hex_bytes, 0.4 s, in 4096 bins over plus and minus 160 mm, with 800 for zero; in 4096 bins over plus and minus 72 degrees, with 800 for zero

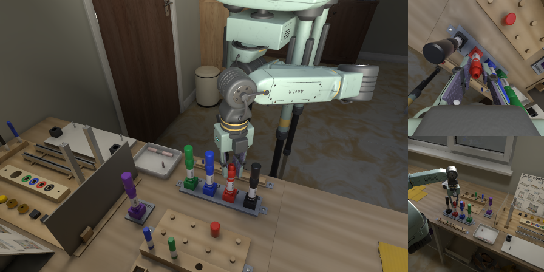R 64 483 463, 0 100 0, -94 0 -33, 23. Base. Camera 1355, -1 62 79, 100 2 0

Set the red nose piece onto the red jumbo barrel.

8007FD804800807D80FFF800800800
